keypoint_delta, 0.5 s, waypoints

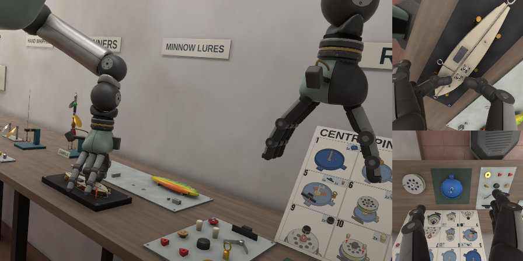R 200 85 498, 0 100 0, -82 0 57, 126, tips 0 -75 145, 23 74 147, 0 74 147, -23 74 147. L -234 292 872, -1 100 -5, 16 6 99, 20, tips 0 20 129, 23 -91 138, 0 -17 131, -23 -90 138. Base. Camera 324, 2 13 99, 99 -13 0

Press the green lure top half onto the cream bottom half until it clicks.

R500500500500500500500500500 L500492500501500505500499496i500489492m500499500r500487490 B500500500
